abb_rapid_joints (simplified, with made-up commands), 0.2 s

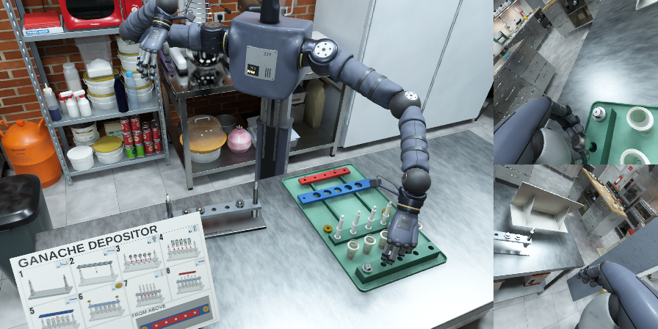R joints 87 73 -44 137 -92 103 -120, 380 -270 402, 0 0 -100, 100 0 0, 96, tips 15 -12 123, 21 106 124, 4 106 125, -13 107 122, -28 104 102. L joints 49 71 -60 63 92 -40 -15, 569 589 87, 0 0 -100, -100 0 0, 22, tips 16 -28 124, 23 -65 125, 6 -64 125, -10 -41 58, -21 -41 52. Torso joints 830. Base. Camera 1364 475 914, -74 -31 -60, -40 92 2
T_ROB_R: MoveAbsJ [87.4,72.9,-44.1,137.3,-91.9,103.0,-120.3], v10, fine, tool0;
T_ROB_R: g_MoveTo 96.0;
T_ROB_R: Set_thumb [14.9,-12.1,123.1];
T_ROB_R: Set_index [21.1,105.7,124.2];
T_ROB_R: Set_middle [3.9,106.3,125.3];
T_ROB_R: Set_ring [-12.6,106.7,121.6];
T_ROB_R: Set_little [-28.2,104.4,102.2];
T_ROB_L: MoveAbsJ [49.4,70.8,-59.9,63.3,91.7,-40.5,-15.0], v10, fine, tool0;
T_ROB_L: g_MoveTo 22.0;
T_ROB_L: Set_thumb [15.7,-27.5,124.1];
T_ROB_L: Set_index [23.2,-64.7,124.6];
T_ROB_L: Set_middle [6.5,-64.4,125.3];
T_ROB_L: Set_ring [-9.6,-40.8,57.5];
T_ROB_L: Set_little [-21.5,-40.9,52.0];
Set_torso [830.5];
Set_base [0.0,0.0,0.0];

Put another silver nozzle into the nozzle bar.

T_ROB_R: MoveAbsJ [87.3,72.9,-44.2,137.3,-92.0,102.9,-120.3], v10, fine, tool0;
T_ROB_R: Set_thumb [14.9,-12.0,123.1];
T_ROB_L: MoveAbsJ [53.7,73.8,-58.3,68.1,88.9,-46.8,-10.8], v300, fine, tool0;
T_ROB_L: g_MoveTo 7.2;
T_ROB_L: Set_thumb [16.5,-41.4,120.3];
T_ROB_L: Set_index [22.3,-58.9,122.9];
T_ROB_L: Set_middle [6.3,-56.7,122.5];
T_ROB_L: Set_ring [-9.6,-41.1,56.7];
T_ROB_L: Set_little [-21.2,-41.0,52.0];
